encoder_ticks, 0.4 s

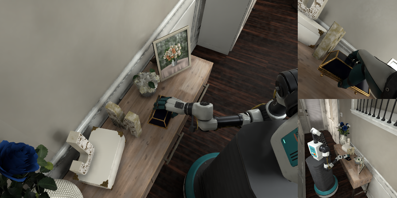R joints -18 8 113 -40 -34 51, 422 -322 878, 50 -21 -84, 77 -33 55, 83, tips 16 -3 124, 21 95 126, 4 95 126, -12 96 122, -27 93 108. Torso joints 380. Base. Camera 466 149 1798, 2 -52 -86, -100 5 -6
1838,2142,3332,1597,1657,2630,83,16,-3,124,21,95,126,4,95,126,-12,96,122,-27,93,108,380,0,0,2048

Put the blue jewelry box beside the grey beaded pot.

1857,2166,3272,1507,1619,2763,69,15,36,123,20,72,126,4,82,125,-12,88,122,-27,93,108,380,0,0,2048
